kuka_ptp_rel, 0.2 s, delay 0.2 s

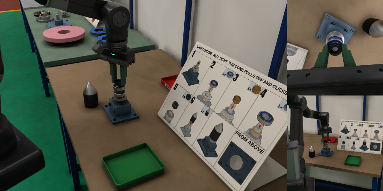R joints 22 23 88 0 69 148, 443 -229 140, 0 0 -100, -17 99 0, 29. Torso joints 391. Base. Camera -135 -875 595, 63 58 -51, 68 -74 0

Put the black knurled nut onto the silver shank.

GRIP(43.5)
